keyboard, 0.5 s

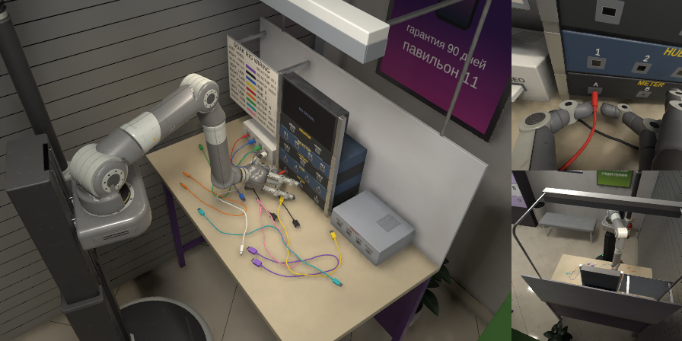R 93 1303 1353, 80 41 44, 51 -9 -86, 11, tips 0 -19 158, 30 118 163, 0 16 161, -30 117 163. Camera 1338, 0 69 73, 100 0 0

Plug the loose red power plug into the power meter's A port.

> a1 f3 w1 e1 x11 thumb 0 1 -2 index 0 -1 2 middle 0 -5 -3 ring 0 -2 1
